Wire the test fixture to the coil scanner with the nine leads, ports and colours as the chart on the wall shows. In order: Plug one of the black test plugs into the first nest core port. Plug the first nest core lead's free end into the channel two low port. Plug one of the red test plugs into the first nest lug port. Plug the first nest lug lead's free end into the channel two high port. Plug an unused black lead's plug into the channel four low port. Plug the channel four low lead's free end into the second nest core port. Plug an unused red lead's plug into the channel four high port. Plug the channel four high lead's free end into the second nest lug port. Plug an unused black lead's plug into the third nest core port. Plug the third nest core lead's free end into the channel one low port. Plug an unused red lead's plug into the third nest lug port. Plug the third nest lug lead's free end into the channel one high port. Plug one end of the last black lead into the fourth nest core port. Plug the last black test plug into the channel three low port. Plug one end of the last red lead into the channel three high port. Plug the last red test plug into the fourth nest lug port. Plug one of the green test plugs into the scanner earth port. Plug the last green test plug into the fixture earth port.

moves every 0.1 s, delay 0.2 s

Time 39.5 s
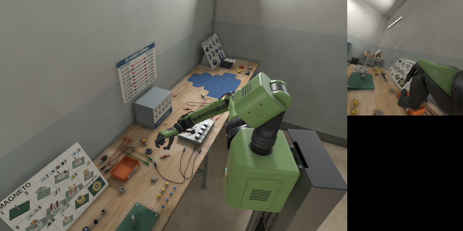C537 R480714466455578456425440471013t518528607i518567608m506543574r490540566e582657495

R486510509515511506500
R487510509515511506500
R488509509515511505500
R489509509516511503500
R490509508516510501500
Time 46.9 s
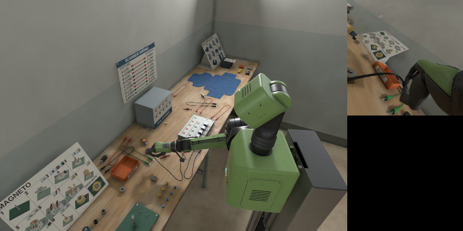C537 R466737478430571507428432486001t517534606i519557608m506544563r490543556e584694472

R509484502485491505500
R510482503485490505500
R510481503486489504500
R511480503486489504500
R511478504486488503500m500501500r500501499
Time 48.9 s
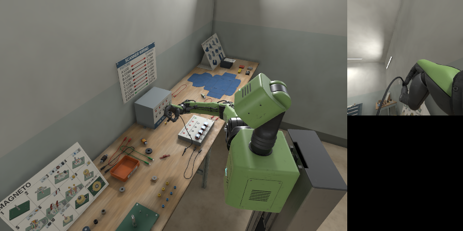C537 R495674490480519404432426500002t518534607i518556608m506545563r490543555e570665493

R512449511500489502500
R510448510502492503500
R508447509503494504500
R507446507503496505500t501518489i504484489
R506446506503499505500t501519488i504483488
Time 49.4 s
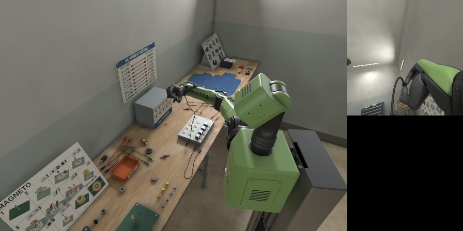C537 R502646497499520402436424485002t518534607i518556608m506545563r490543555e565653497

R505446504503501506500t501517490i503485490
R504446503502503506500t501516490i503486490m500500499
R502446502500505506500t501517490i503485490
R499446501498507507500t502518488i503483488
R496447500496508507500t502519488i503482487
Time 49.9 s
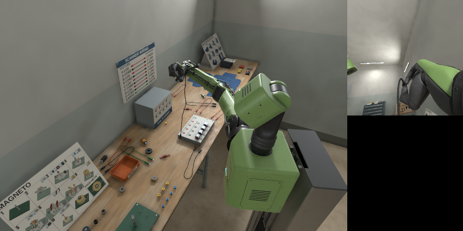C537 R505617500496525403444419481001t518534607i519556608m506545563r490543555e564641499

R492448500493510507500
R487450501490511506500
R482454503488512506500
R475463504486512505500
R469472505484511504500
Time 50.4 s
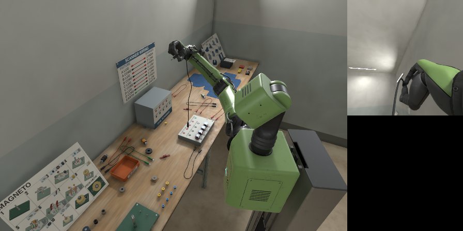C537 R501588500477513404453412499001t518534607i519556608m506545562r490543555e564637499

R464482505483510502500
R463489506484509501500
R467495505486508500500
R472498504488507499500
R478500503491506499500
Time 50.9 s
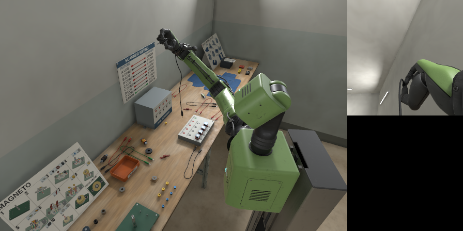C537 R484575502459486410460414532001t518534607i519556608m506545562r490543555e558642498

R485501502494504499500
R492501501t502518489i503484489
R497500500499501500500t501513492i502488492
Rt500509495i501492495
Rt501509495
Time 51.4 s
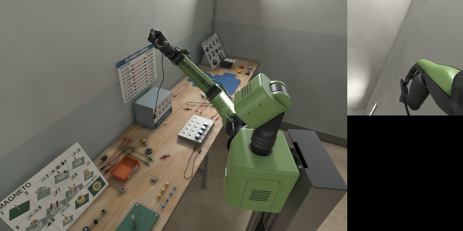C537 R475575504453476415461419544001t518534607i519556608m506545562r490543555e555646498

hold
hold
hold
hold
hold
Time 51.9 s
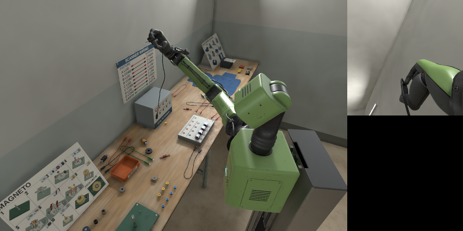C537 R475575504453476415461419545002t518534607i518556608m506545562r490543555e555646498

B500500502
R500500500 B500500507
B500500516
B500500525
R498500498 B500500533
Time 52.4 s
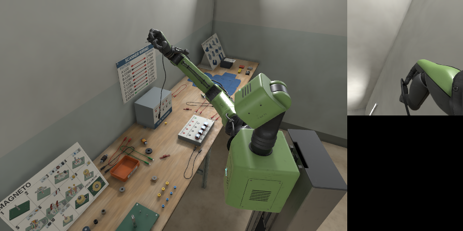C537 R474575502454476415461419544002t518534607i518556608m506545562r490543555e552646497

B500500540
R499500498 B500500547
B500500554
B500500560
B500500565
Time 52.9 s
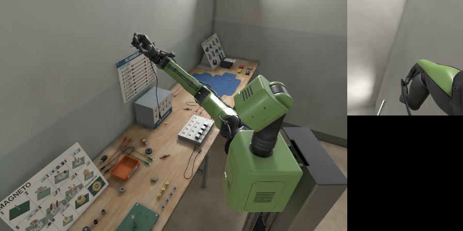C537 R455575485467476409455419538002t518534607i518556608m506545562r490543555e532646491

R500500498 B500500570
B500500574
B500500577
B500500580
R500499499 B500500582
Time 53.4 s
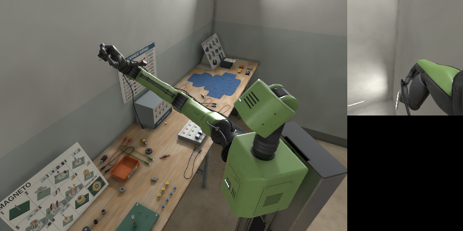C537 R430575448492476403446419525002t518534607i518556608m506545562r490543555e502646473

B500500582
Rt501510495i502490495m500500501 B500500582
B500500580
B500500579
B500500576
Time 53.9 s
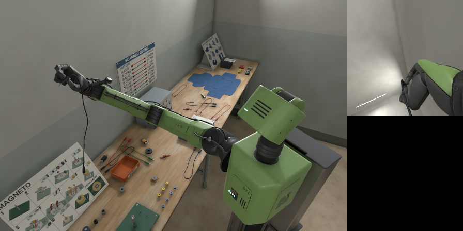C537 R413575398522476406441419507002t518534607i519556608m506545562r490543555e474646444

B500500573
B500500568
B500500563
B500500557
B500500551
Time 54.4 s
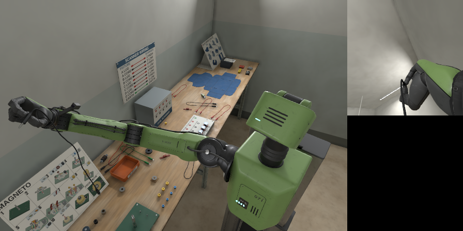C537 R412575350547476415442419491002t518534607i519556609m506545563r490543555e458646413

B500500544
R500500501 B500500537
B500500529
R500499502 B500500521
B500500512
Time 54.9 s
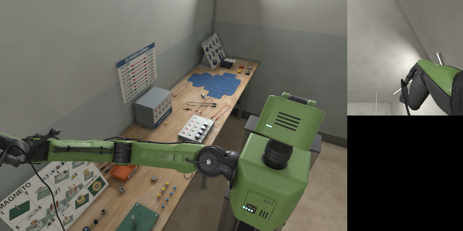C537 R418575322561476425444419481002t518534607i519556609m506545563r490543555e453646393

hold
B495500501
R500500501 B486500500
B476500500
B466500500
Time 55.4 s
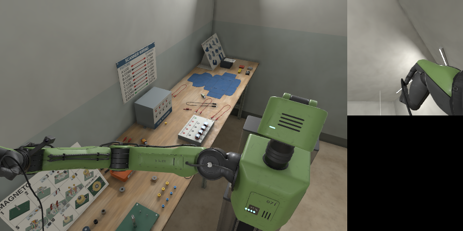C537 R420575317563476427445419479002t518534607i519556609m506545563r490543555e454646392

B458500500
B451500500
B445500501
B440500501
B436500501
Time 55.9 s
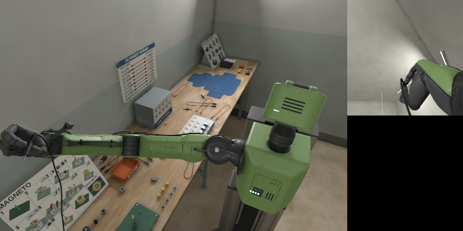C537 R429575337564476427445419479002t518534607i519556609m506545563r490543555e464646414

B433500501
B432500501
B432500501
B433500501
B437500501
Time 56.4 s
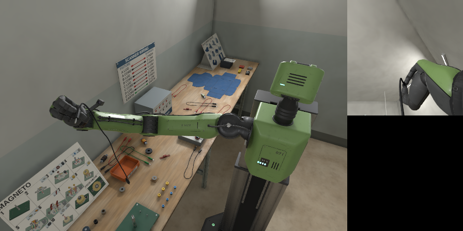C537 R445575370564476427445419479002t518534607i519556609m506545563r490543555e480646446

B441500501
B446500501
B452500501
B459500500
B468500500
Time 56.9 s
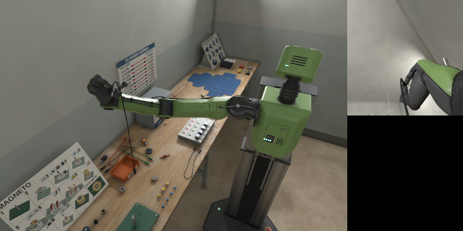C537 R460575399564476427445419479002t518534607i519556609m506545563r490543555e493646474

B477500500
B487500500
B495500499
B500500492
B501500480
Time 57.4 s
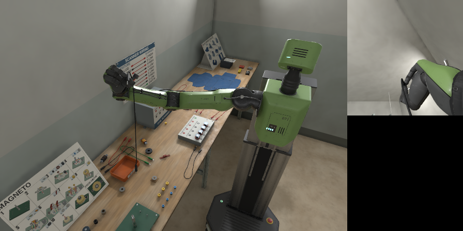C537 R466575411564476427445419479002t518534607i519556609m506545563r490543555e498646484

B500500467
R501498504t501511495i502490494 B500500455
R501498505 B500500445
R500499502 B500500437
B500500432
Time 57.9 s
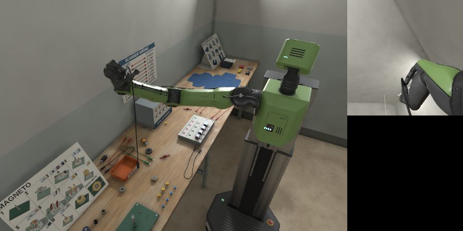C537 R460575429556476420443419485001t517534607i519556609m506545563r490543555e501645501

R500500500t501510495 B500500427
B500500424
B500500424
B500500425
B500500430
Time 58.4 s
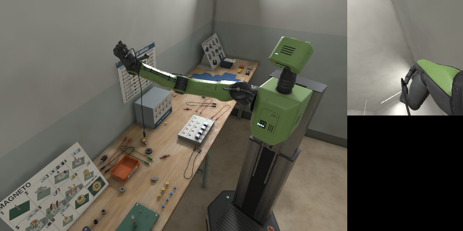C537 R456575476532476408441419501001t517534607i520556609m506545563r490543555e516645534

B500500436
B500500444
B500500453
R500500498 B500500464
R500500497 B500500476
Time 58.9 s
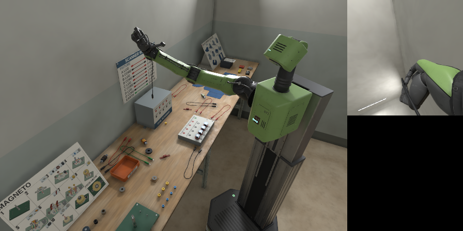C537 R464575517509476403443419515001t517534607i520556609m506545563r490543555e535645557

B500500488
R500500497
hold
hold
hold
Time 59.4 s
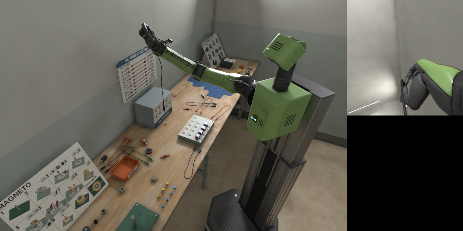C537 R468575526503476403444419519001t517534607i520556609m506545563r490543555e539645562

hold
hold
hold
hold
hold
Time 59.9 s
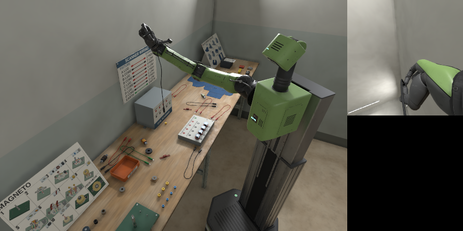C537 R468575526503476403444419518001t517534607i520556609m506545563r490543555e539645561

hold
hold
hold
hold
hold
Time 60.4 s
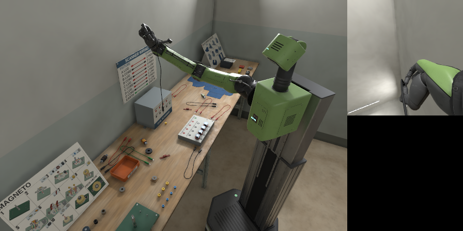C537 R468575526503476403444419518001t517534607i520556609m506545563r490543555e539645561

hold
hold
hold
hold
hold
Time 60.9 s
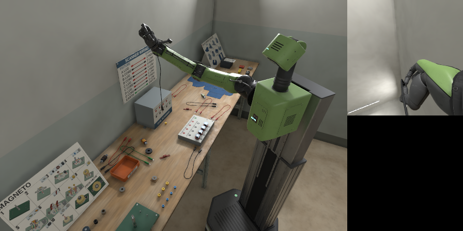C537 R468575526503476403444419518001t517534607i520556609m506545563r490543555e539645561

hold
hold
hold
hold
hold
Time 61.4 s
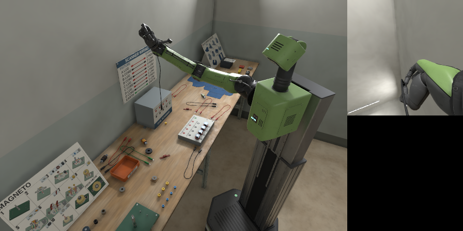C537 R468575526503476403444419518001t517534607i520556609m506545563r490543555e539645561

hold
hold
hold
hold
hold
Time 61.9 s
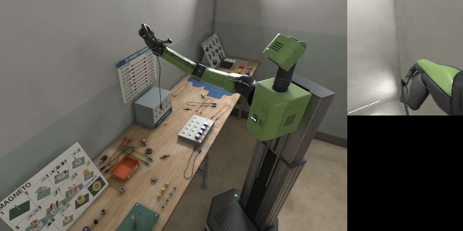C537 R468575526503476403444419518001t517534607i520556609m506545563r490543555e539645561

hold
hold
hold
hold
hold
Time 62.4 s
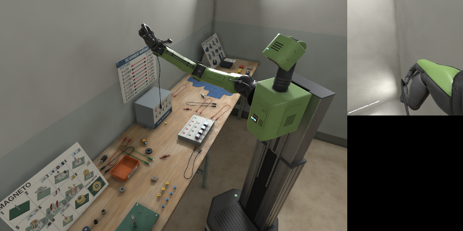C537 R468575526503476403444419518001t517534607i520556609m506545563r490543555e539645561

hold
hold
hold
hold
hold
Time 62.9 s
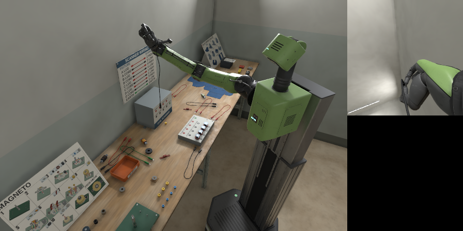C537 R468575526503476403444419518001t517534607i520556609m506545563r490543555e539645561

hold
hold
hold
hold
hold
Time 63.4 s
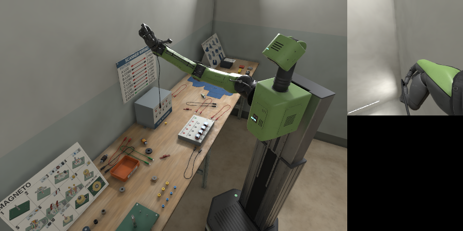C537 R468575526503476403444419518001t517534607i520556609m506545563r490543555e539645561

hold
hold
hold
hold
hold
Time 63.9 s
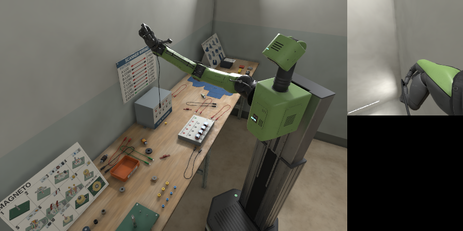C537 R468575526503476403444419518001t517534607i520556609m506545563r490543555e539645561

hold
hold
R499513501505500499500
R498527504509499497500
R499539507513499496500
R500547508516498495500t502512494i501488493
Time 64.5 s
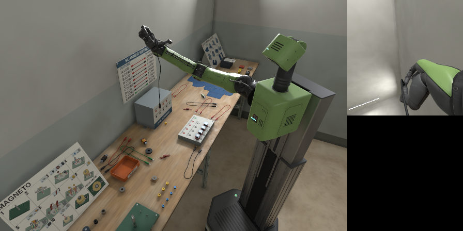C537 R467581526503482402442419513001t517534607i520556609m506545563r490543555e541645563

R501550509517498493500t503514492i502486491
R502551509517498493500t503516491i502485490
R502552508516498492500t503518489i502483488
R503551506515498491500t502520488i504482487
R504548505514498492500t502521487
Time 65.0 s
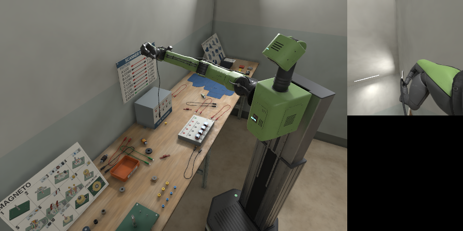C537 R467610531506511401433427488001t518534607i518556609m506545563r490543555e547641568

R506545504513497493500i504481486
R507538501511497493500
R507530500509497494500
R507521500507497496500
R506515499505497497500
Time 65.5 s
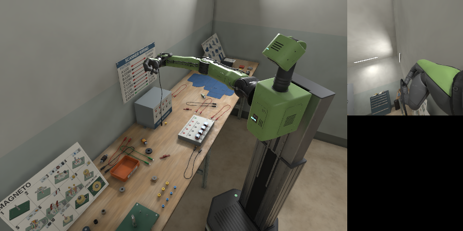C537 R470633533513530406425441470001t518534607i519556609m506545563r490543555e550638570

R506513499504497498500t502519488i503482487
R506512499504497498500t502515492i503486491m500500499
R506511499504497498500t501511494i502490494
R507510498503497498500
R507510498503497498500
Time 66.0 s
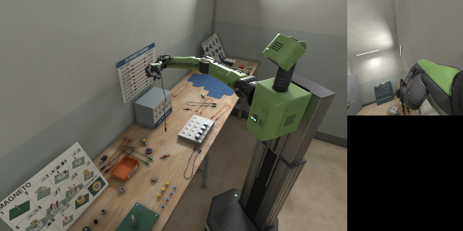C537 R473641533520537409424447462001t518534607i519556609m506545562r490543555e550637570

R508511499504496497500
R511514498504494496500
R515518497505493496500
R520523497506490495500
R525528497507488493500t502511494i499489493m500500501
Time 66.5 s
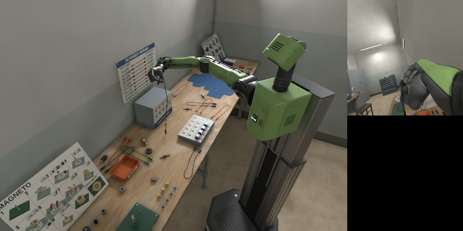C537 R479649533531541414425455451001t517535607i522556609m506545562r490543555e550636570

R529534496507486491500
R532538495507486491500t502513493i498488492
R531541496507487491500t502515492i494489492
R531543496507489491500t503516491i497485490
R529544496507491493500t504519489i503482487
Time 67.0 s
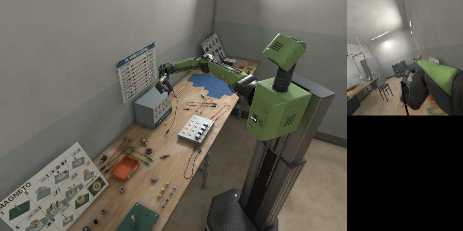C537 R496668532556544430434473430001t516535607i519556609m506545563r490543555e550634570

R528546496508492495500t504520487i503480485
R526547496509494498500
R524547495509496500500
R522548496510496502500
R521548497511496505500
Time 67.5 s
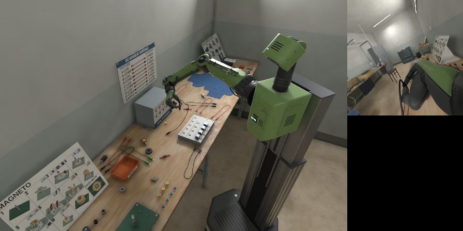C537 R512694530568548445442489419001t515535607i519556609m506545563r490543555e548634569

R520548497511497507500
R520547498511498507500
R515540500509503506500
R510532501506508504500
R505519501504508502500
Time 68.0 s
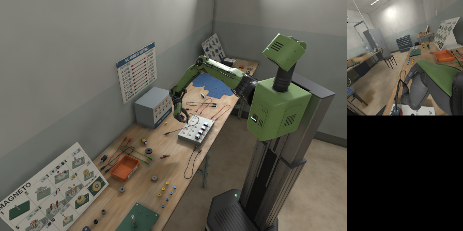C537 R523720529564564457445499417001t515535607i519556609m506545563r490543555e547635568

R502509500502505501500
Rt504519489i503482487
Rt504514492i503485490m500500499
Rt503510494i502489493
hold
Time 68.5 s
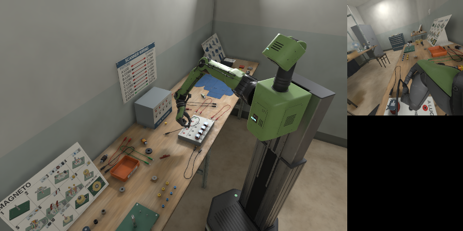C537 R524725529559566454438500421001t516535607i519556609m506545563r490543555e550638570

hold
hold
hold
hold
hold
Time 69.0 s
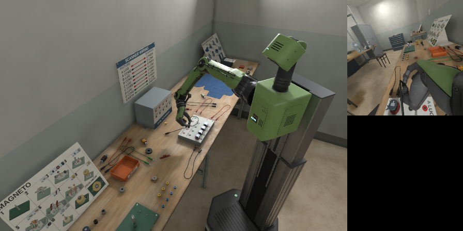C537 R524725529559566454438500421000t516535606i524556609m506545562r490543555e550638570

hold
hold
hold
hold
Rt503510496
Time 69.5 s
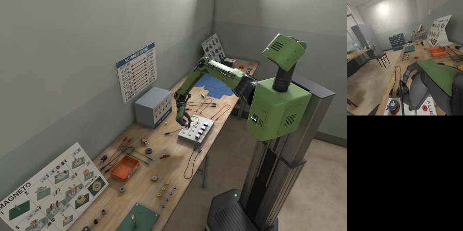C537 R524725529559566454438500421000t516536606i524556609m506545562r490543555e550638570

hold
hold
hold
R502502502499504499500
R504504504498507498500
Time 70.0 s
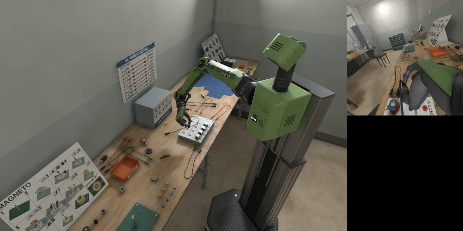C537 R524725529559566454438500421000t517536606i524556609m506545562r490543555e550638570

R506506505497509498500
R505507505498510498500
R503509504499510498500
R502510502499510499500
R502511501500510500500t504509496i497489493
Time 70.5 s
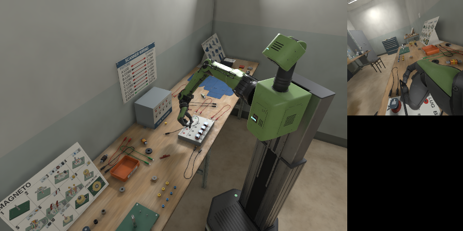C537 R526729532553562442426500432000t517536606i524556609m506545562r490543555e558643574

R501512500500510500500
R501512500500509500500
R500512500500509500500
R500510500500507500500
R500506500500505500500
